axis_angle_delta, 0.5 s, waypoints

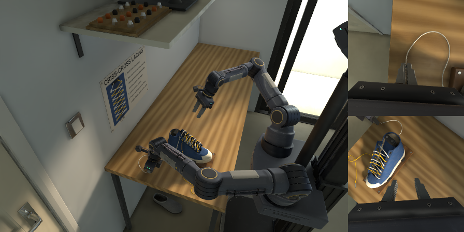R 514 -166 225, 34 24 -91, 63 -78 3, 42. L 688 150 43, 26 -2 -97, -8 -100 0, 2. Base. Camera 363 818 1047, 21 -73 -65, -96 -28 0

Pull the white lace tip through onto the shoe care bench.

right position: 1.5 0.6 -1.4; rotation: 0.23 -0.62 0.75 21.9
left position: -5.1 0.8 -1.1; rotation: -0.01 1.00 -0.06 0.6; gripper: 0.3
base: 0.0 0.0 0.0
